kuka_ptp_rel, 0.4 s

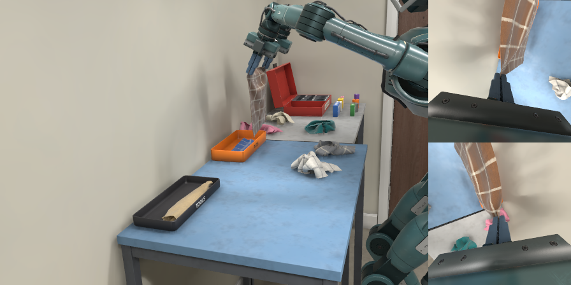R joints 104 35 -81 82 -100 90 -45, 600 -190 328, 45 0 -89, 89 1 45, 2. L joints 117 11 -100 71 92 -80 -30, 593 21 334, 47 0 -88, -88 1 -47, 2. Torso joints 373. Base. Camera 124 1398 499, 40 -87 -28, -92 -40 -7

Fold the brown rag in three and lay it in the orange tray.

R: PTP_REL {A1 -2.96, A2 -3.75, A3 -1.29, A4 -8.94, A5 -5.84, A6 -8.88, A7 -4.09}
R: GRIP(0.0)
L: PTP_REL {A1 -3.78, A2 -4.06, A3 -2.72, A4 -10.44, A5 -4.30, A6 7.18, A7 -4.61}
L: GRIP(0.0)
SET_torso({t1 -1.2})
